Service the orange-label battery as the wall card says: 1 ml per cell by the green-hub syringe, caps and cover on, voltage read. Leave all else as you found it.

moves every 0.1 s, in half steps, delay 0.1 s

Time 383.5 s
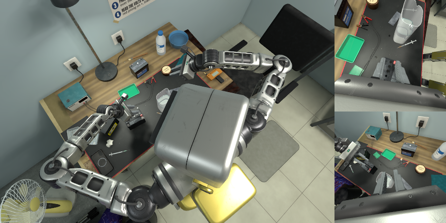C570 R504677365431571516523500597019e612648353 L453720331544582536563500422028e408648248

R498500499 L481500463500490500500 B507500478
L484502463498490499500 B507500478
R498500499 L483500464498492499500 B507500479
R497500501 L482500466500492500500 B506500481
R496500499500498500500 L484500467500492500500 B506499482
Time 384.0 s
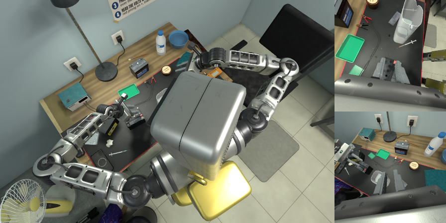C570 R511677370433571522531500595019e618648349 L453720331544582535563500422028e403647251

R497500498 L485500468500492500500e494490467 B505499483
R496500499 L486500474500494500500 B505500485
R493500500 L485500476500494500500 B505500486
R491500499500498500500 L485502476500494500500 B504500488
R494500498 L488502478500494500500 B503500489
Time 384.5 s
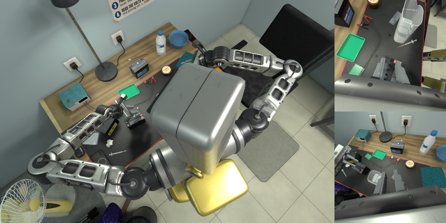C570 R515677373434571525535500593019e622649347 L452720331544582536563500423028e400645252

R497500498500498500500 L491500482500496500500 B503500491
R494500498 L491500484500496500500 B502500493
R492500502 L491500489499496502500 B502500495
R493500500500498500500 L492500490
R493500500 L496500492498498499500
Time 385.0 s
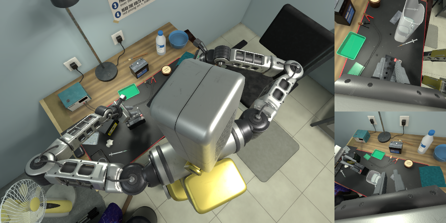C570 R516677375434571526537500593019e622649347 L451720330543583537565500424028e398645251

R494500498500498500500 L496500495
R496500499
L498500499
hold
hold
hold
